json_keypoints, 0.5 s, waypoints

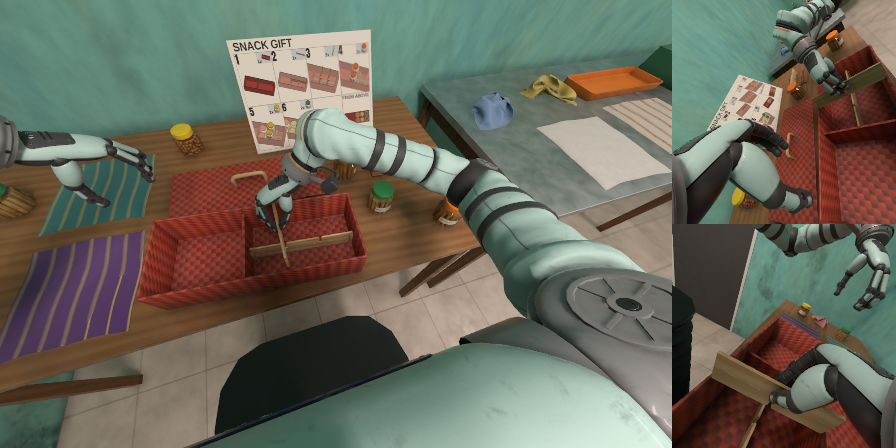R 387 8 141, -31 9 -95, 13 99 5, 0, tips 12 34 104, 18 44 106, 3 47 105. L 451 221 252, 0 0 -100, -57 82 0, 56, tips 13 -5 104, 18 -74 106, 3 -73 105. Base. Head -17 52. Camera 134 -21 543, 48 -18 -86, -29 -96 4
{"right": {"points": [423.9, -1.8, 254.5, 385.7, -1.5, 140.3, 388.2, 18.4, 141.2], "thumb": [12.0, 33.7, 104.3], "index": [18.2, 44.2, 105.8], "middle": [2.8, 47.0, 105.3]}, "left": {"points": [450.4, 220.8, 372.2, 429.3, 251.8, 252.1, 472.5, 189.5, 252.3], "thumb": [12.7, -5.2, 104.3], "index": [18.0, -73.7, 105.5], "middle": [3.3, -73.5, 105.4]}, "base": [0.0, 0.0, 0.000], "head": [-0.300, 0.902]}

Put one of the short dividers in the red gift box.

{"right": {"points": [418.9, -1.7, 245.9, 385.0, -2.0, 130.4, 386.4, 17.9, 131.7], "thumb": [16.0, 47.7, 99.3], "index": [16.8, 33.2, 101.0], "middle": [3.0, 43.7, 104.0]}, "left": {"points": [450.3, 220.6, 372.2, 429.2, 251.8, 252.1, 472.6, 189.3, 252.3], "thumb": [12.7, -5.5, 104.0], "index": [18.0, -73.9, 105.5], "middle": [3.4, -73.7, 105.4]}, "base": [0.0, -0.1, 0.000]}
